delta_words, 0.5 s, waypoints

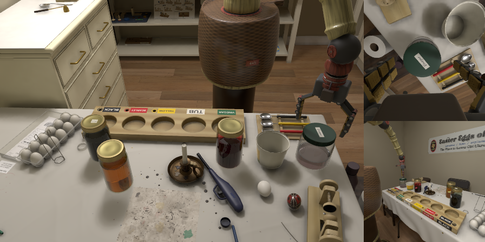R 421 671 774, -1 100 1, -80 -1 59, 132. Camera 837, -4 63 78, 100 6 0

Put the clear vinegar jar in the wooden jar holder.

R right 8 down 92 away 1 cw 1
